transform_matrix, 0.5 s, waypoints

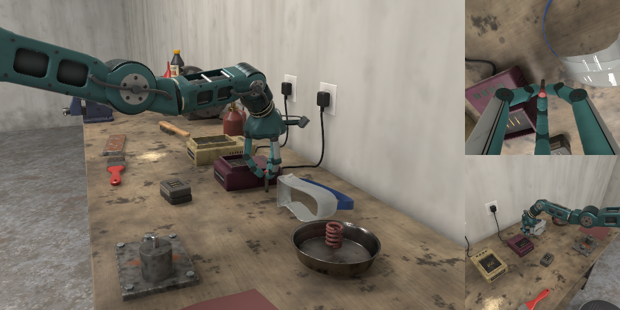R 717 191 56, 6 2 -100, -80 -60 -6, 12, tips 0 -14 152, 12 7 152, -12 7 153. Camera 323 -667 393, 32 90 -30, 94 -34 -1
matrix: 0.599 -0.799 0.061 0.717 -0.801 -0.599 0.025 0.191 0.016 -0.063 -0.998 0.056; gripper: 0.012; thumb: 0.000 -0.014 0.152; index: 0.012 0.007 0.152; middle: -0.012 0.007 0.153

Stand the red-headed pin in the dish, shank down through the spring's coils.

matrix: 0.595 -0.801 0.061 0.717 -0.803 -0.595 0.020 0.191 0.020 -0.062 -0.998 0.074; gripper: 0.000; thumb: 0.000 -0.009 0.150; index: 0.006 0.003 0.149; middle: -0.005 0.002 0.149
